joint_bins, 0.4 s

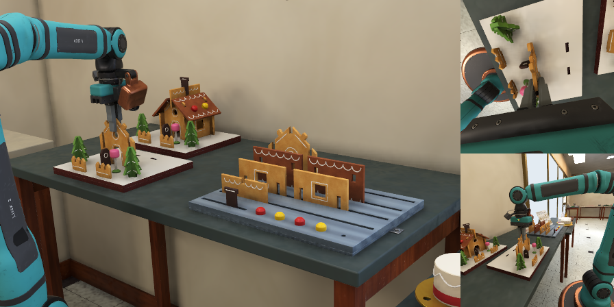R joints -37 -13 111 0 82 113, 426 277 123, 0 1 -100, 97 24 0, 7. Camera -232 -1210 474, 55 79 -27, 81 -58 -4

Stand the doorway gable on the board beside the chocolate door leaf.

128 128 128 128 128 128 51
